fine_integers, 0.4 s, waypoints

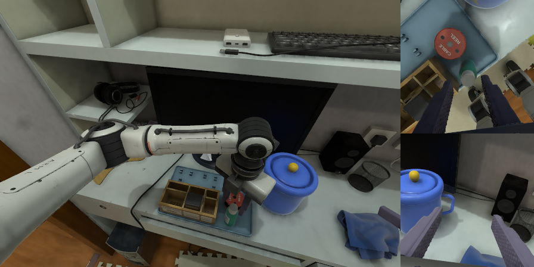R 418 -392 225, 84 34 -42, 38 -93 0, 81. L 385 -22 140, 0 0 -100, -51 -86 0, 46. Base. Head 14 42. Camera 151 20 606, 72 18 -67, 24 -97 0
41810,-39213,22485,-24413,-4755,-15594,8086,38480,-2215,13981,-30279,8255,92,4632,0,0,0,2442,7334

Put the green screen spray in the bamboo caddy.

41814,-39205,22499,-24406,-4758,-15598,8086,38470,-2425,13747,-30372,8134,17,4633,-2,3,2,2448,7332
